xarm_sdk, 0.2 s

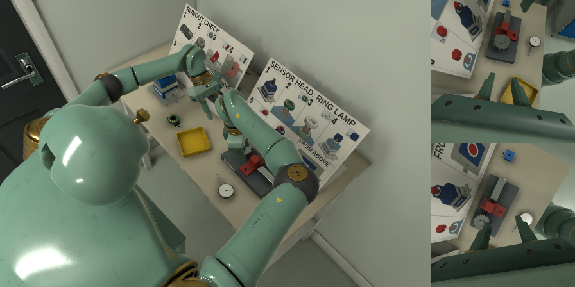R 488 16 1013, 13 -19 -97, -84 -55 0, 52. L 548 209 993, -6 -57 -82, -99 10 0, 35. Base. Camera 33 -311 1827, 41 41 -81, 71 -70 0
right.set_servo_cartesian([487.7, 16.0, 1013.1, -179.8, -13.5, -57.0])
right.set_gripper_position(404)
left.set_servo_cartesian([548.0, 209.1, 993.3, 179.8, -35.1, -95.8])
left.set_gripper_position(274)
base.move(0.0, 0.0, 0.0)

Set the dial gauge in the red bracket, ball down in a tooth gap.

right.set_servo_cartesian([478.6, 13.9, 1010.5, -180.1, -15.1, -47.4])
right.set_gripper_position(443)
left.set_servo_cartesian([548.0, 208.9, 993.4, 179.8, -35.0, -95.8])
base.move(0.0, -0.1, 0.0)
